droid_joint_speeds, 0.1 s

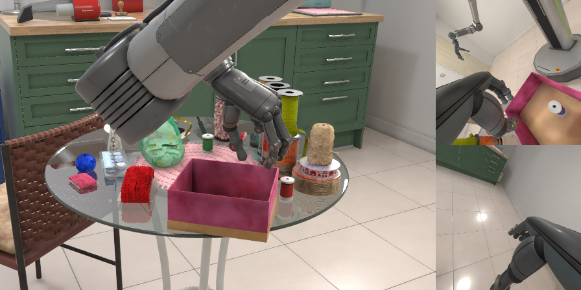R joints 27 46 96 42 -84 12, 688 -494 253, 0 0 -100, 100 0 0, 114, tips 18 -13 147, 25 124 148, 5 125 149, -15 125 145, -33 123 122. L joints 15 48 79 89 -95 -105, 532 498 111, 21 -10 -97, 21 98 -5, 39, tips 18 -27 148, 29 -84 149, 8 -85 149, -11 -48 79, -26 -46 71. Torso joints 811. Camera -328 319 452, 90 27 -35, 29 -96 3

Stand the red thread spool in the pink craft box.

[0.00, 0.00, 0.01, 0.00, 0.00, 0.00, 0.00, 0.000, 0.000, 0.000, 0.000, 0.000, 0.000, 0.000, 0.000, 0.000, 0.000, 0.000, 0.000, 0.000, 0.000, 0.000, 0.37, -0.30, -0.36, -0.41, -0.39, -0.58, 0.66, 0.000, 0.000, 0.000, 0.000, 0.000, 0.000, 0.000, 0.000, 0.000, 0.000, 0.000, 0.000, 0.000, 0.000, 0.000, 0.000]
